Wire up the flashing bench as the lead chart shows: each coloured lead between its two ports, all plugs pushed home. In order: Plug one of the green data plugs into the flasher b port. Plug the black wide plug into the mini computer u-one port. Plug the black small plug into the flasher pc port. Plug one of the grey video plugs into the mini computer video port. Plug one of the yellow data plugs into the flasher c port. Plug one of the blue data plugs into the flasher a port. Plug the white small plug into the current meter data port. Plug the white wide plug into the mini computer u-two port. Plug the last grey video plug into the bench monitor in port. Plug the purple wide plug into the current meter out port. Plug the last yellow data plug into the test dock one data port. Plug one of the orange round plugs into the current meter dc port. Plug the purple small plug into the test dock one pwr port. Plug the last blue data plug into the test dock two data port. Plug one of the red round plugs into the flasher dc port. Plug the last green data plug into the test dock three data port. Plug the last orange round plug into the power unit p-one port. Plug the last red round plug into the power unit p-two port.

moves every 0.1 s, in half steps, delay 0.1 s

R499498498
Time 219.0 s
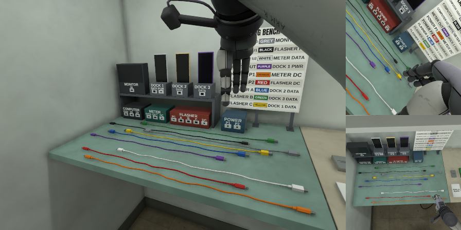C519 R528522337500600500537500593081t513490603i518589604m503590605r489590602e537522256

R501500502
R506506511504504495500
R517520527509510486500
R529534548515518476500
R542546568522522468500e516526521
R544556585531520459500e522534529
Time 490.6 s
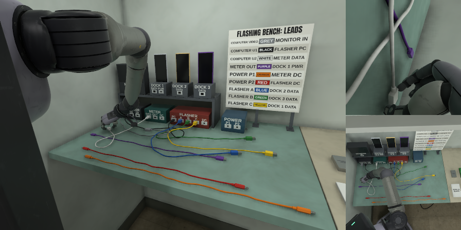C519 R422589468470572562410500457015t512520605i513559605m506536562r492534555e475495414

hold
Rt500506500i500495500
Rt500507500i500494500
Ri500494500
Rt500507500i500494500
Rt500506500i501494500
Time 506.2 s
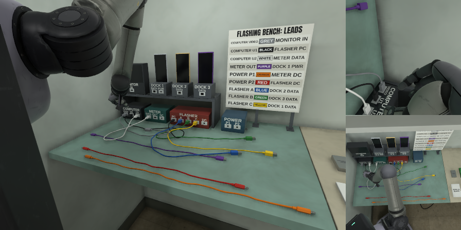C519 R444561464526575562411494544019t512517605i513561605m505536562r492534556e478462403

R569486493476548558500e569494468
R577488487470556568500e576498460
R578488482467560576500e584502454
R576492474465564579500e586508448
R571496467462566583500e587514446
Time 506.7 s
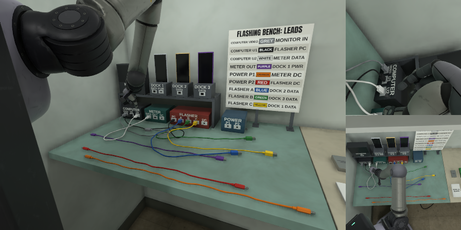C519 R457559462509591540437474573019t512517605i513561605m505536562r492534556e492461397

R565502464460566584500e581520444
R557504463462564583500e577526444
R549508463465562579500e571530445
R538510464466556572500e562532450
R526512468468548564500e551532455
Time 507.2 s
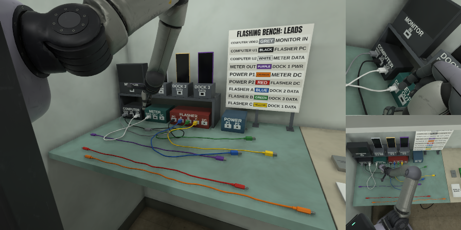C519 R469559455468593520492476597019t512517605i513561605m505536562r492534556e508465386

R519512472473540552500e540528463
R511510478478532541500e532524470
R506506486485522528500e521518480
Re512510489
R500500496
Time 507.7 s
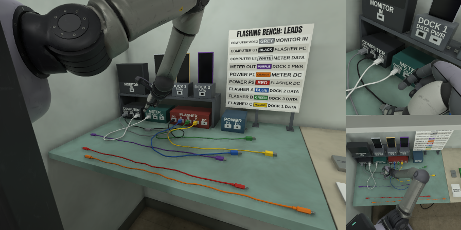C519 R473561450441579516524498597019t512517605i513561605m505536562r492534556e516470379

R499498498499502503500
hold
hold
hold
R503516510
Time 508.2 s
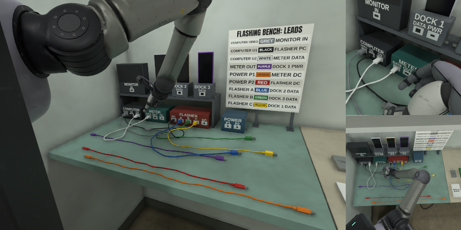C519 R473561449439578517526500596019t512517605i513561605m505536562r492534556e517471378

R508536523
R514560536
R518574543
R519574535
R515566524
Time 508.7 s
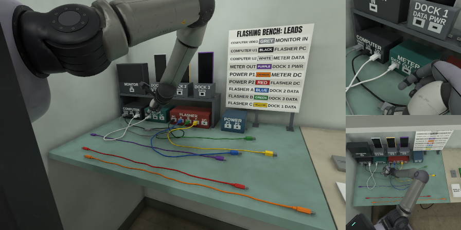C519 R475569454439578516526500597019t512517605i513561605m505536562r492534556e518480381

R508542511502500499500
hold
hold
R497500499
hold
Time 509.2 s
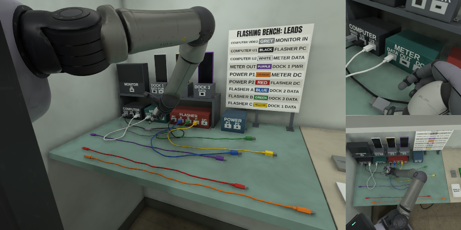C519 R477578457439578516526500597019t512517605i513561605m505536562r492534556e519489383

hold
R488512504t500501500i499499500
R480528508i500501500
R473546514i500499500
R475556513
R481554507
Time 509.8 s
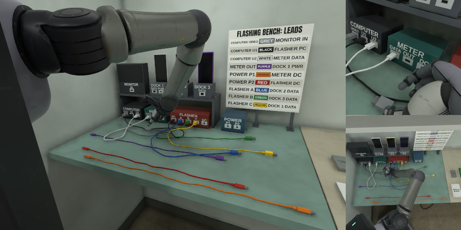C519 R475581459439578517526500597018t512518605i513561605m505536562r492534556e516490387

R488542502
R493526499
hold
hold
hold
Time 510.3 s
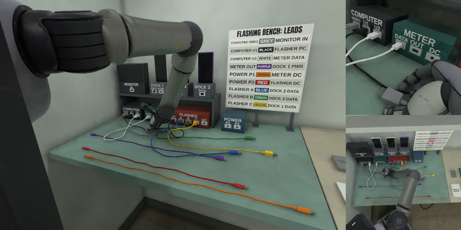C519 R472589460439578517526500597018t513518605i513560605m505536562r492534556e513496392

hold
Rt499505500i500496500
hold
Ri500496500
Rt499506500i500496500
Ri500496500
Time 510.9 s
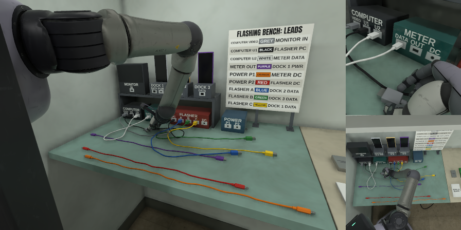C519 R472589460439578517526500597013t514521605i513557605m505536562r492534556e513496392

Rt499506499i500495500
Ri500495500
Rt498501499i500494500
Ri500493500
Rt499504499i500494498
